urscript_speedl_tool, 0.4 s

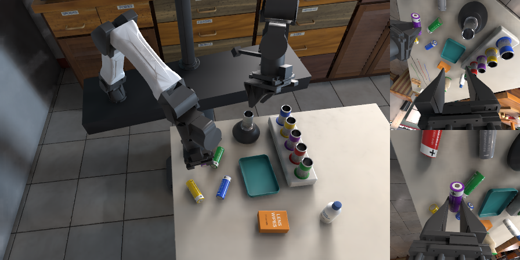R -23 711 435, 20 96 -16, 98 -19 12, 24. L 136 571 518, 0 90 -45, 76 29 58, 45. Camera 768, -5 80 60, 100 7 0

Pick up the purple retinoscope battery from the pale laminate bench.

speedl(in_tool([-0.013, 0.057, -0.073, -0.24, 0.48, 0.82]), a=5) # right
rq_move(190) # right
speedl(in_tool([-0.005, -0.039, 0.000, 0.11, -0.08, -0.02]), a=5) # left
rq_move(102) # left
